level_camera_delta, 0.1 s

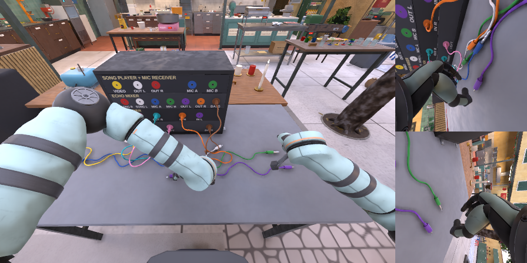R 334 401 297, 53 84 7, -4 -6 100, 14, tips 14 21 91, 14 58 92, 5 37 62. L -99 474 248, -53 85 -9, 24 5 -97, 14, tips 14 -21 90, 14 -58 92, 6 -36 63. Base. Head 0 35. Camera 519, 0 71 70, 100 0 0

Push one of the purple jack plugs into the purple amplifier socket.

R500500500500500500499t500500500i501500500m500500500 L500502500500500500499t500500500m500500500 B500500500 E499500
